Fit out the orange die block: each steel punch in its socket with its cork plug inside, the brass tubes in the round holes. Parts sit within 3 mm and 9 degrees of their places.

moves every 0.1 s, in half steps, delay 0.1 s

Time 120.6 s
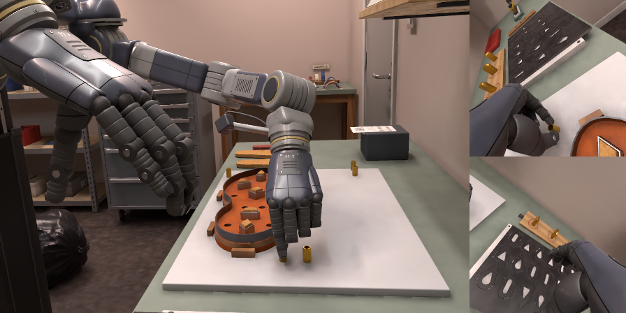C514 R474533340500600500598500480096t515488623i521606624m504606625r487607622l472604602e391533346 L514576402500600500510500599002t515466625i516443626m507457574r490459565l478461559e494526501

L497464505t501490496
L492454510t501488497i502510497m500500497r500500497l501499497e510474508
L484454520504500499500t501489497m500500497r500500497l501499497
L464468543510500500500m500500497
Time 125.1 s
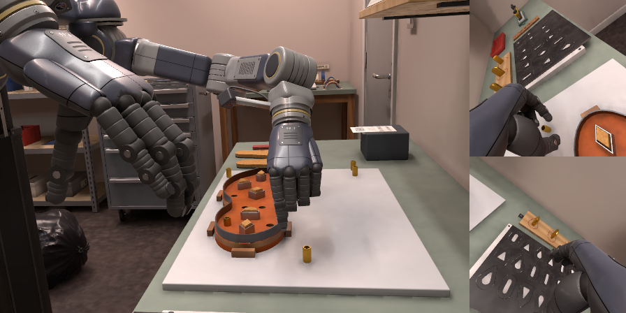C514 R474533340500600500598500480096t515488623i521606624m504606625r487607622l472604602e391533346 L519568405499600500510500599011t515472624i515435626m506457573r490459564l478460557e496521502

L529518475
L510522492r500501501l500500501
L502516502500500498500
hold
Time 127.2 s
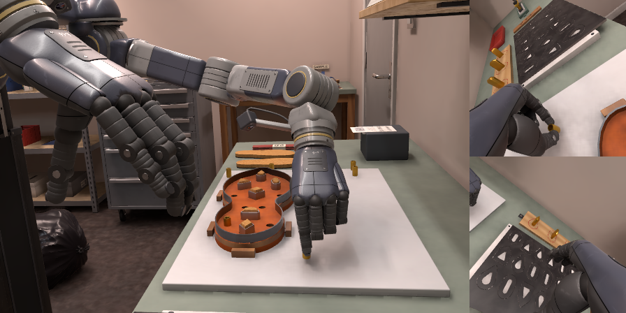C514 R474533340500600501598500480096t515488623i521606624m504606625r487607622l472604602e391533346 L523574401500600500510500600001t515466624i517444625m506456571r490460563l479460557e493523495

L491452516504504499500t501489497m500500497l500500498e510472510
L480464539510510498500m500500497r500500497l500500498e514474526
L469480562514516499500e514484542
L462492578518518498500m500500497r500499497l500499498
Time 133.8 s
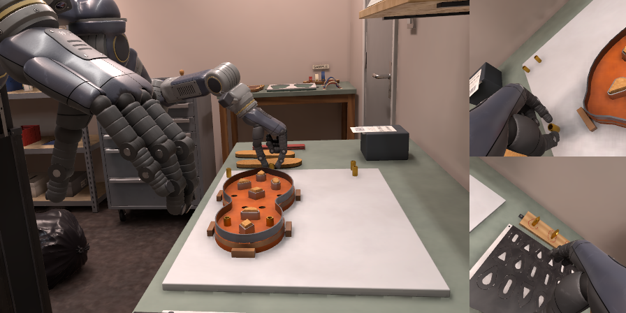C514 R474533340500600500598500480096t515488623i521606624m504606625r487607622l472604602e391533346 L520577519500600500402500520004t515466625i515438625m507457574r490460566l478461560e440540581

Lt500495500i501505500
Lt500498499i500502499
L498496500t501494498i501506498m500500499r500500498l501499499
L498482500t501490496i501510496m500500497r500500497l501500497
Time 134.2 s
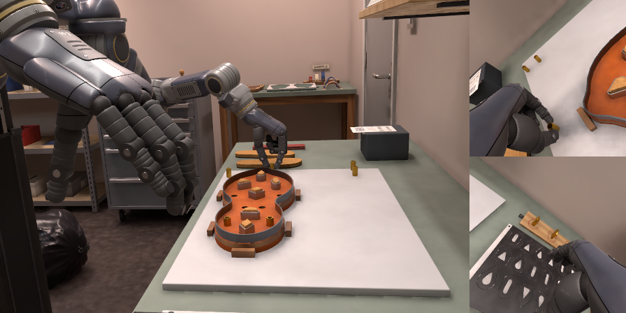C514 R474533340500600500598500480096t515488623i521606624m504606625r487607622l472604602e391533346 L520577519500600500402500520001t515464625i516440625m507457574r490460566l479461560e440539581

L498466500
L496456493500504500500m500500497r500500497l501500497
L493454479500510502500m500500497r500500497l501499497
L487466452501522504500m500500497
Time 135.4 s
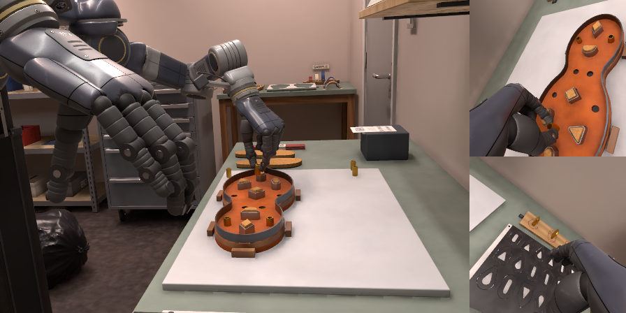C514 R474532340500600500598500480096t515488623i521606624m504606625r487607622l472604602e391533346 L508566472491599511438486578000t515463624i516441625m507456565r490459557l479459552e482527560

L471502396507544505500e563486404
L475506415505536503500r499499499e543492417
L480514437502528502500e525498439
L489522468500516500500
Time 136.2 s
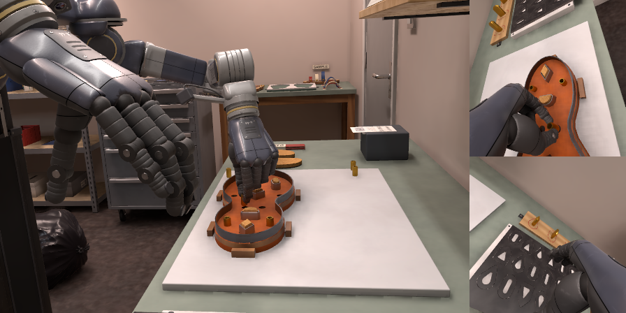C514 R474533340500600500598500480096t515488623i521606624m504606625r487607622l472604602e391533346 L502571448494598519470480593000t515463624i516441625m507455563r490458556l478459551e492526540

L498500502
hold
L499502504497500497500
L497502505493500495500
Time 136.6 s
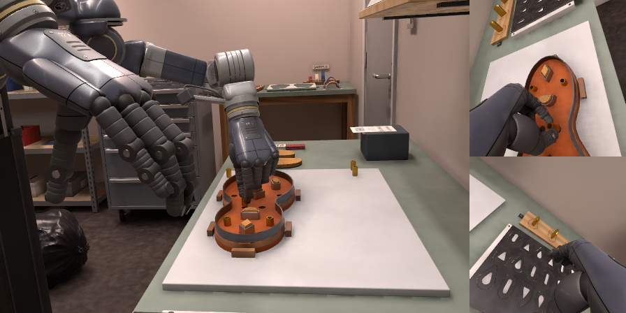C514 R474533340500600501598500480096t515488623i521606624m504606625r487607622l472604602e391533346 L502572448494598518470481593000t515463624i516441625m507455563r490458556l478459551e492527541

L497504505
L498504502
L500502500
L500500498498500498500
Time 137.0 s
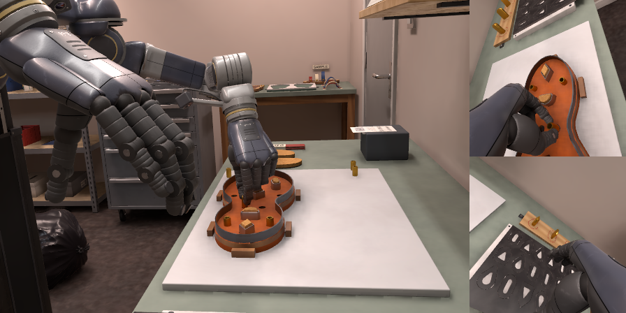C514 R474533340500600500598500480096t515488623i521606624m504606625r487607622l472604602e391533346 L502573448496599516469484594000t515463624i516441625m507455563r490458556l478459551e491528542

L498502502491500496500
L496502509482500494500
L494504512476500493500
L496506511476500493500
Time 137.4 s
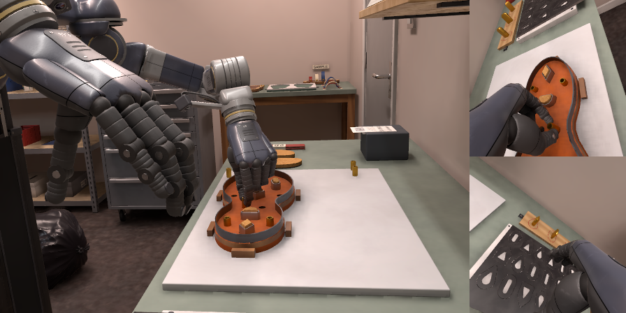C514 R474533340500600501598500480096t515488623i521606624m504606625r487607622l472604602e391533346 L502573448499600506469494595000t515463624i516441625m507455563r490458556l478459551e486533548

L497502507485500495500
L498498502493500497500
L498500502
hold
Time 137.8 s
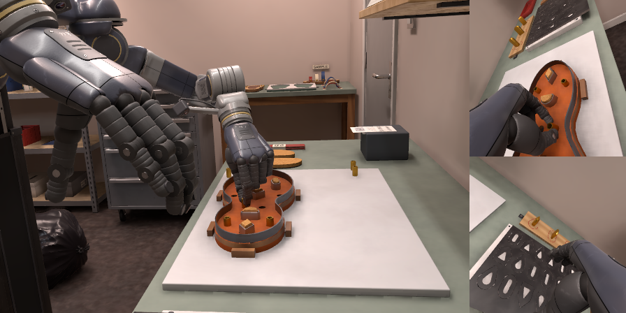C514 R474533340500600500598500480096t515488623i521606624m504606625r487607622l472604602e391533346 L502574449502600497469504595000t515463624i516441625m507455563r490458556l478459551e482537552

hold
L498500502
L498502502t500493498i501507498
Lt500498499i500502499
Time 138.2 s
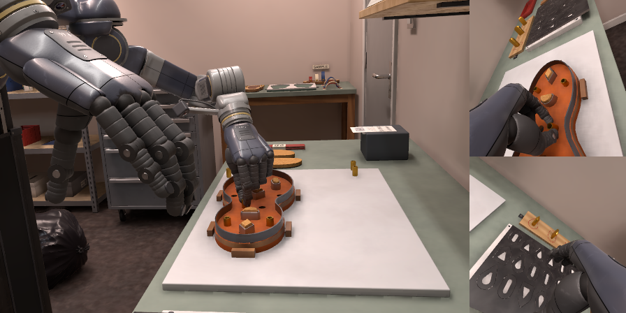C514 R474533340500600500598500480096t515488623i521606624m504606625r487607622l472604602e391533346 L502574449502600497469504595000t515463624i516441625m507455563r490458556l478459551e482537552

L498502502t500501500i500499500
Lt500502500i500498500
L498496502t500503500i500497500
L498482500t500503500
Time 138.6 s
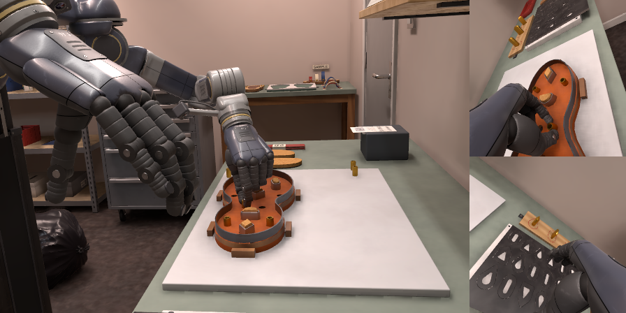C514 R474533340500600500598500480096t515488623i521606624m504606625r487607622l472604602e391533346 L502575449502600497469504595003t515465624i516439625m507455563r490458556l478459551e482537552

L497468505t500504500m500500501r500500501l500500501e511478502
L495466526500498500500m500500502r500500503
L492472549500496500500t500504500i499498500m500501507r500501503l501502505
L489484578500494502500m499501505r500502507l500501503
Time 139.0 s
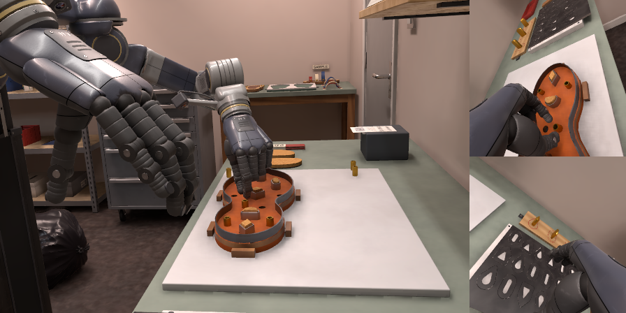C514 R474533340500600501598500480096t515488623i521606624m504606625r487607622l472604602e391533346 L501569452502600497468504595008t515469624i516437625m507456564r490458558l478459552e480534556

L486494603502492502500l501503504
L485498616502490502500i500499500m500501504r500500504l501502503e413498589
L484500620502488502500m500501504r500500502l501501503e400494584
L484500622502488502500r500500502e388494574
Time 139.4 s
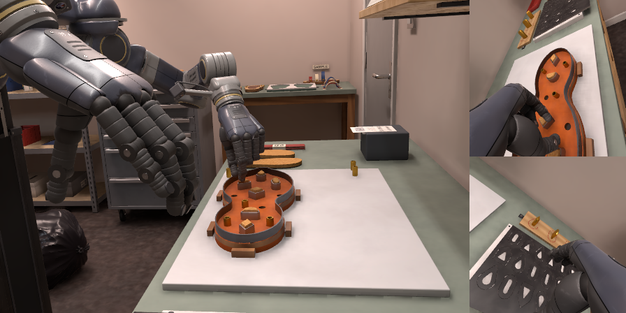C514 R474533340500600501598500480096t515488623i521606624m504606625r487607622l472604602e391533346 L498567475502600498461503592010t515471624i515435625m506457570r490460564l479462557e461534575

L484500620502490502500e381494562
L485500616503490503500m500499502l500500501e385492544
L485500608503490503500e390492531
L488506591502492502500e407494517
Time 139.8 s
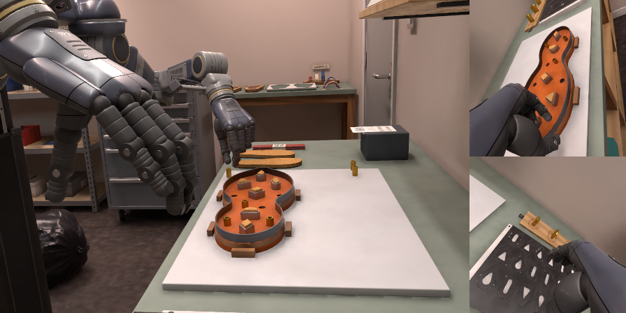C514 R474532340500600500598500480096t515488623i521606624m504606625r487607622l472604602e391533346 L495567501501600499453501588011t515472624i515434625m506457573r490460566l479462559e435533585

L491512572502494502500e432500507
L495518542e458504503
L498522517
L499516504
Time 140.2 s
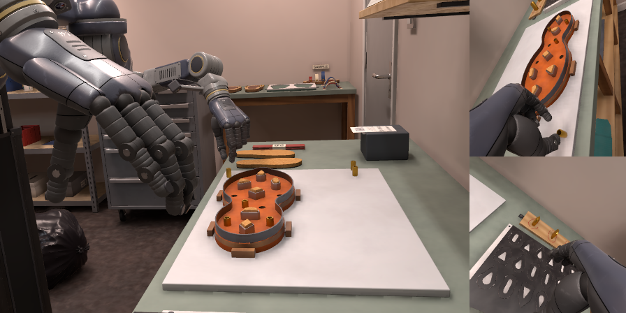C514 R474532340500600500598500480096t515488623i521606624m504606625r487607622l472604602e392533346 L493571514500600500450500587011t515472624i515434625m507457574r490460566l478462559e424534586

hold
hold
L498498500
L498500500
L498510500
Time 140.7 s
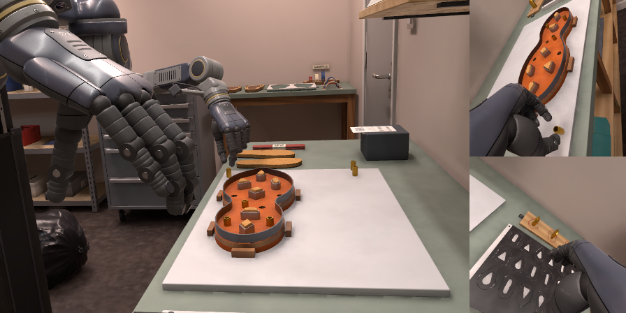C514 R474532340500600500598500480096t515488623i521606624m504606625r487607622l472604602e391533346 L493572514500600500450500587011t515472624i515434625m507457574r490460566l478462559e424534586

L498518502
L498518502
L498514500t500497500i500503500
L500510500t500496500i500504500
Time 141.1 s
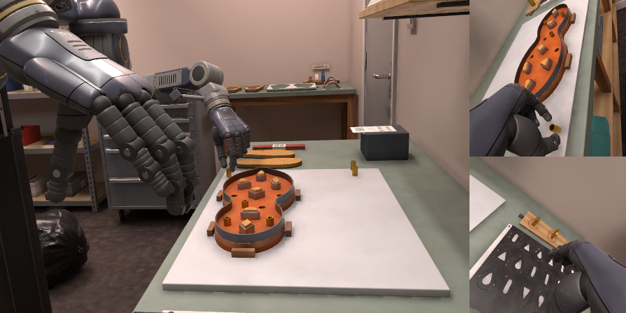C514 R474533340500600500598500480096t515488623i521606624m504606625r487607622l472604602e391533346 L493576514500600500450500587011t515471624i515434625m507457574r490460566l478462559e422536585

L500506500t500496500
L498502500t500496500i500504500
Lt500496500i500504500
Li501504500
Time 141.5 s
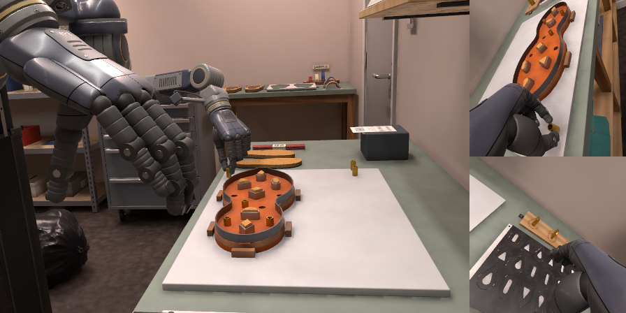C514 R474533340500600500598500480096t515488623i521606624m504606625r487607622l472604602e391533346 L493577514500600500450500587003t515466624i515439625m507457574r490460566l478462559e422536585

Lt500496500i501504500
L498496502t500499500i500502500
L498482500t501495498i501505498m500500499r500500499l501499499
L498466498t501491496i501509496m500500497r500500497l501499498
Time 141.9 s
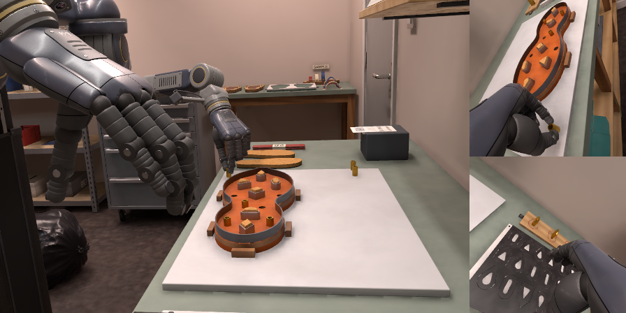C514 R474533340500600500598500480096t515488623i521606624m504606625r487607622l472604602e391533346 L493575514500600500450500587001t515465624i516441626m507457574r490460566l479461559e423536585

L500456490l501499497
L501454475502506502500t501490497i501509497m500500497r500500497
L502468444507514503500i501508498m500500497r500500497l501500498e591470502
L505486413509522504500t501491498m500500497l500500498e630468487
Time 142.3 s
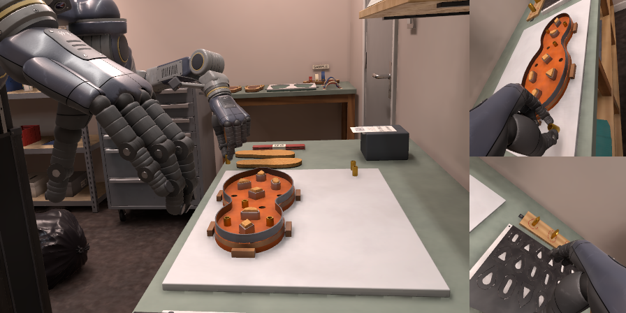C514 R474532340500600500598500480096t515488623i521606624m504606625r487607622l472604602e391533346 L494566508499600503455497589000t515464624i516442625m507457570r490460562l479461556e434531586

L508496388512528506500m500500497r500500497l500500498e660472462
L507498375513530505500e670474433
L505498374513530503500i502509497m500500497r500499497l500499498e658474409
L502500383513528503500e633476398
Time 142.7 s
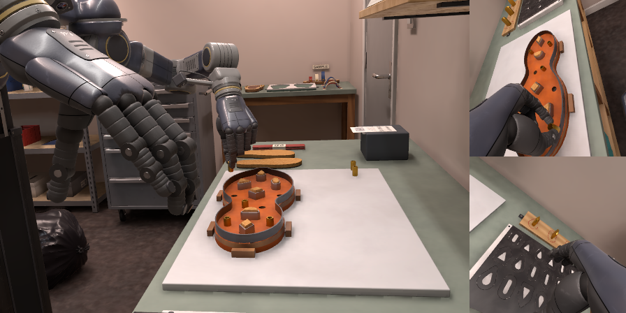C514 R474533340500600500598501480096t515488623i521606624m504606625r487607622l472604602e391533346 L496566482496599513476486596000t515464624i516441625m507456567r490460559l479460553e470524573

L501506403511524502500e598482406
L500514428506518501500i501509497m500500497r500499498l500499498e563492422
L498522462502510500500
L497526488
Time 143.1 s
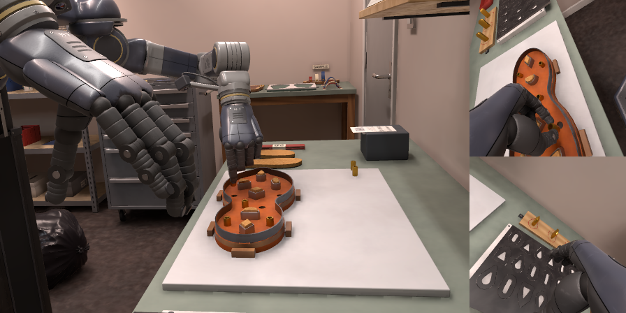C514 R474533340500600501598500480096t515488623i521606624m504606625r487607622l472604602e391533346 L497569465497598521489479597000t515464624i516442625m507456564r490458557l478459551e485522557

L498518502m500499499r500499499l500499500
hold
L498500502
hold
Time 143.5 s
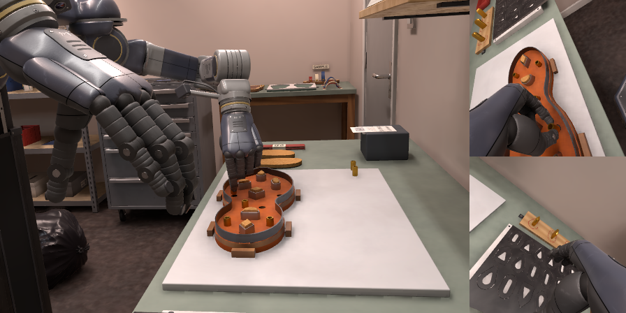C514 R474533340500600500598500480096t515488623i521606624m504606625r487607622l472604602e391533346 L497571465497598520489480597001t515464624i516442625m507455563r490458556l478458551e485524557

hold
L498500502496500499500
L498502502493500497500
L498502502
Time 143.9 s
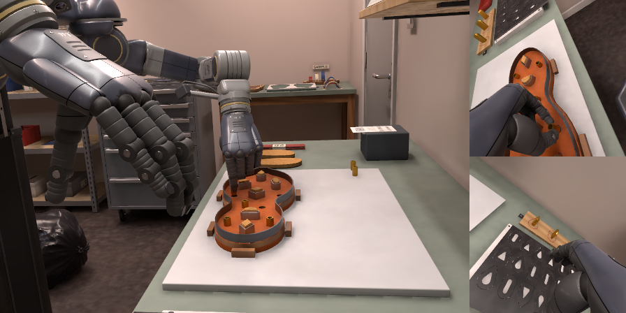C514 R474533340500600501598500480096t515488623i521606624m504606625r487607622l472604602e391533346 L497572465498598517489483598001t515464624i516442625m507455563r490458556l478458551e484525558

L498504502
L500504500
L500502498498500500500
L497500503489500498500
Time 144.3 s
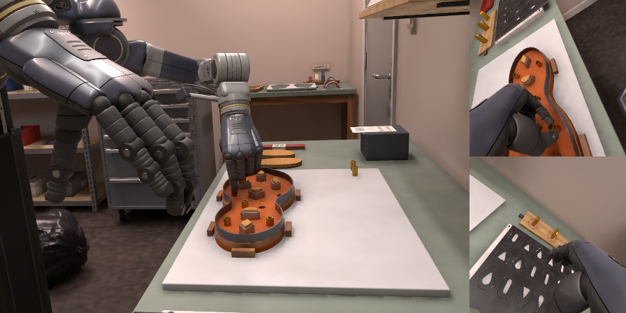C514 R474533340500600500598500480096t515488623i521606624m504606625r487607622l472604602e391533346 L497573465498599517489483598001t515464624i516442625m507455563r490458556l478458551e483526558

L496500509479500499500
L497504513475500497500
L497506513475500497500
L497502507483500498500
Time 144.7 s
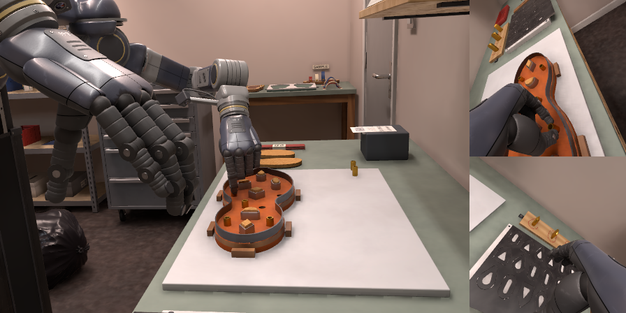C514 R474532340500600500598500480096t515488623i521606624m504606625r487607622l472604602e391533346 L497574466500600499489501599001t515464624i516442625m507455563r490458556l478458551e473534566

L498500502
hold
hold
hold
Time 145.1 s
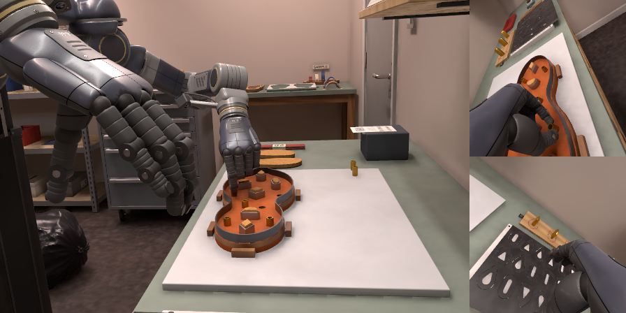C514 R474533340500600501598500480096t515488623i521606624m504606625r487607622l472604602e391533346 L497574466501600497489503599001t515464624i516442625m507455563r490458556l478458551e471535566

L498502502t502493498i501507498
Lt500498499i500502499
L498502500t500501500i500499500
Lt500502500i500498500
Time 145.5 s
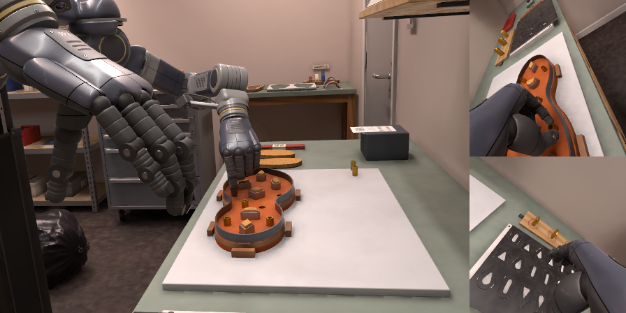C514 R474533340500600500598500480096t515488623i521606624m504606625r487607622l472604602e391533346 L497574466501600497489503599003t515466624i516440625m507455563r490458556l478458551e471535566

L498496502t500503500i500497500
L498482502t500503500i500497500e509486502
L501468504500498500500t500503500m500500501r500500501l500500501e511478504
L521468512500490500500i499498500m500500504r500500503l501502503
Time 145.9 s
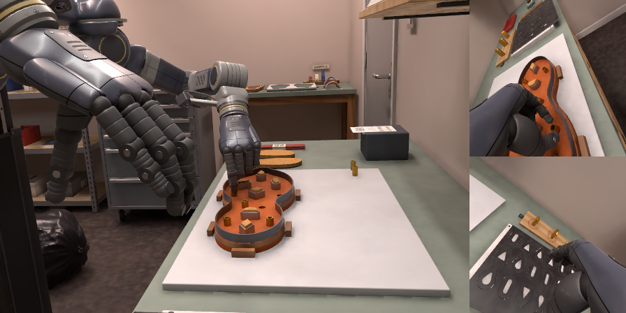C514 R474533340500600500598500480096t515488623i521606624m504606625r487607622l472604602e391533346 L497571466501600497488503599007t515468624i516437625m507455563r490458556l478458551e472533567

L545476525500482500500t500503500i499497500m500501504r500501503l501503504
L570486540500470500500m499501507r500502507l500501504
L591494549502460500500m499500505l500501502
L600500553502456502500t500501500m500499504r500500504l500500502e500486508
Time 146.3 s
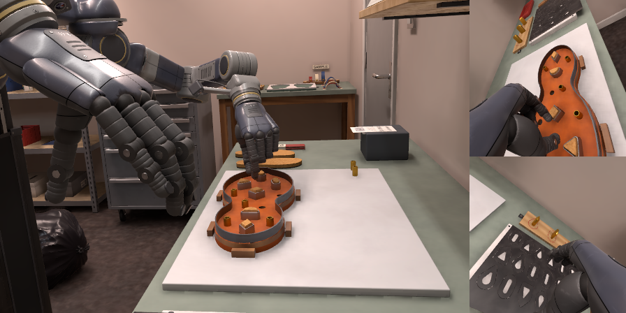C514 R474533340500600500598500480096t515488623i521606624m504606625r487607622l472604602e391533346 L512567474501600498467502594011t515471624i515434625m506457570r490460563l478460556e471531569

L604500554500456500500m500499503r500500502e503484505
L607498556500454500500r500500502l501500502
L607498556502454500500m500500502
L605500556502454500500m500500502l500500502
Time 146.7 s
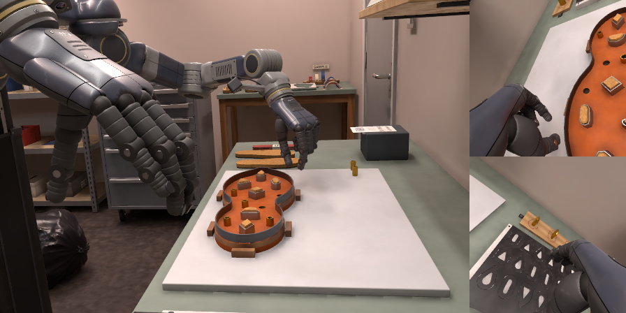C514 R474533340500600500598500480096t515488623i521606624m504606625r487607622l472604602e391533346 L536567486500600499437501577011t515471624i515434625m506456573r490460565l479460558e473528569

L605500556502454500500l500500502e523482485
L602498553502456500500e528480479
L595500548502460500500e529484475
L579506540500466500500e525488476
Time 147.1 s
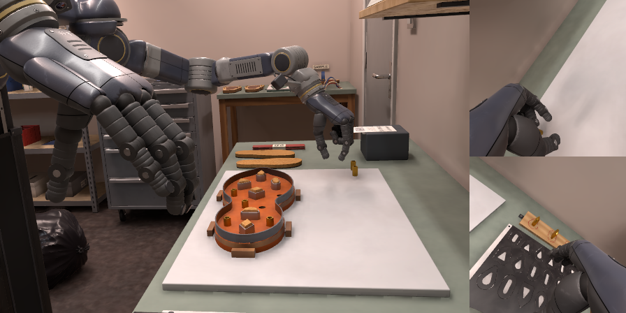C514 R474533340500600500598500480096t515488623i521606624m504606625r487607622l472604602e391533346 L558568498499600500415500552011t515471624i515434625m506456574r490460566l479461559e479524565

L560510532500474498500
L533516519502484498500m500501500
L510520506
L500514502
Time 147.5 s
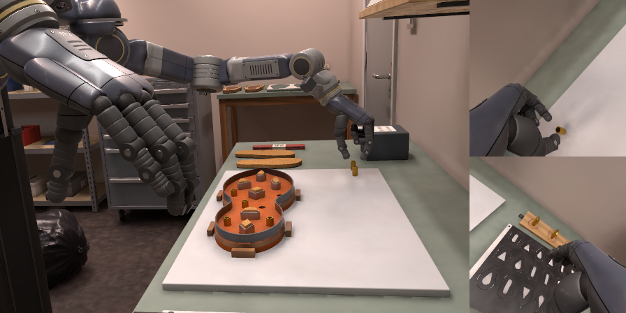C514 R474533340500600500598500480096t515488623i521606624m504606625r487607622l472604602e391533346 L567571503500600500409500540011t515471624i515434625m506457574r490460566l479461559e481524561

hold
L498500500
hold
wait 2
L498510500
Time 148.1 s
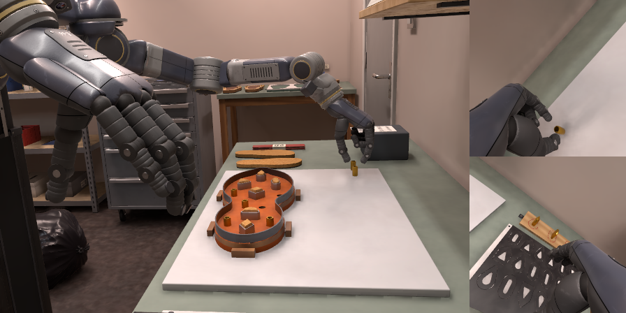C514 R474533340500600500598500480096t515488623i521606624m504606625r487607622l472604602e391533346 L567572503500600500409500541011t515471624i515434625m506457574r490460566l479461559e481525561

L498520500
L498520500
L498514500t500497500i500504500
L498510500t500496500i500505500
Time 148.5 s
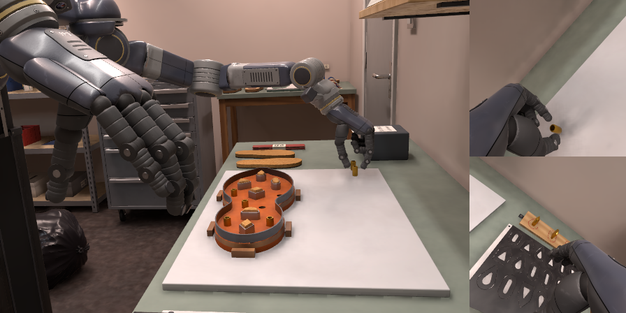C514 R474533340500600500598500480096t515488623i521606624m504606625r487607622l472604602e391533346 L567576503500600500409500541010t515471624i515435625m506457574r490460566l479461559e481527561

L498506502
Lt500496500i501505500
Lt500497500i501505500
Lt500497500i501505500
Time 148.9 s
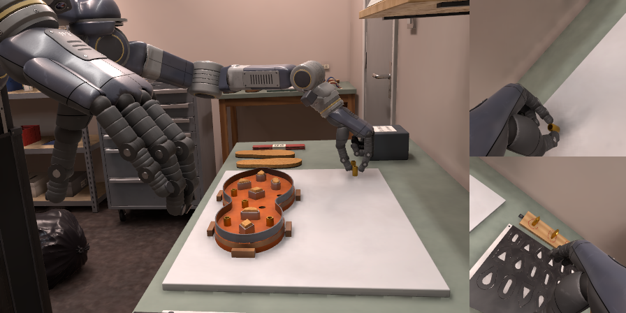C514 R474533340500600500598500480096t515488623i521606624m504606625r487607622l472604602e391533346 L567577503500600500409500541003t515467624i516441626m506457574r490460566l479461559e481527561

Lt500501500i500501500
L498496500t500496498i500504498l500500499
L498484500t501491497i501508497m500500497r500500497l500500497
L496468501t501490497i501509497l501500497
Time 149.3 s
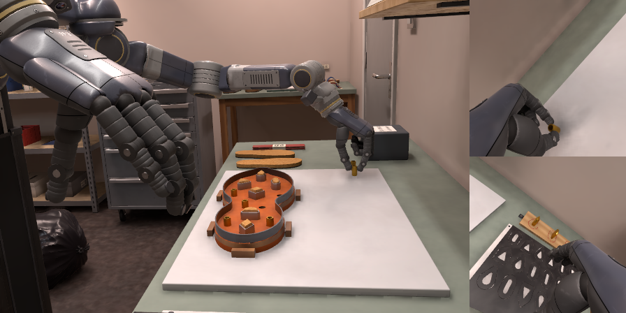C514 R474533340500600500598500480096t515488623i521606624m504606625r487607622l472604602e391533346 L567576503500600500409500541001t515466624i516443625m506457573r490460565l478460558e481527561

L493456497m500500497r500500497e505476505
L485452489500504502500m500500497r500500497l501499498e507472505
L467464471501514504500m500500497l500500498e506482501
L448480450501522504500m500500497r500500497l500500498e503496497
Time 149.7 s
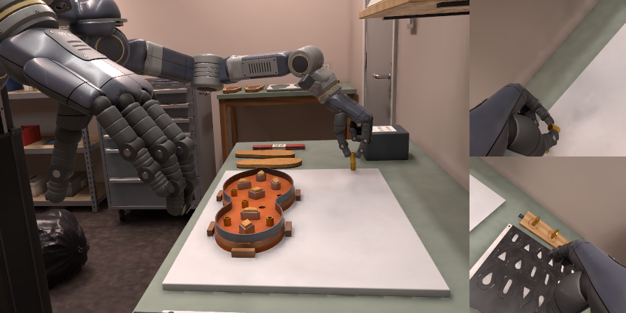C514 R474533340500600500598500480096t515488623i521606624m504606625r487607622l472604602e391533346 L564567499499600500411499545001t515466624i516443625m507457569r490460561l479460555e482522562

L432492433503528505500m500500497r500500497l500500498e505496495
L419498424506534507500
L414500419506536507500m500500497r500499497l500499498
L414500417506536507500
